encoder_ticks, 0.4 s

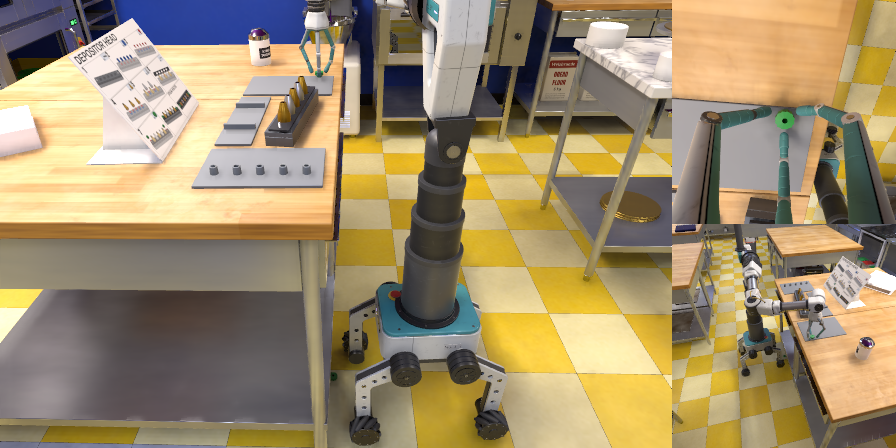R joints -47 72 61 84 -104 99 7, 309 -683 929, 0 0 -100, -87 49 0, 44, tips 0 -28 199, 25 14 200, -24 14 199. Torso joints 362. Base. Camera 306 1061 1438, -2 -83 -56, -100 4 -2
1512,2865,2741,3005,870,3174,2128,44,0,-28,199,25,14,200,-24,14,199,362,0,0,2048

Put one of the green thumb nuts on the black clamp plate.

1511,2860,2742,3008,868,3173,2127,44,0,-29,199,25,14,199,-25,14,199,362,0,0,2048
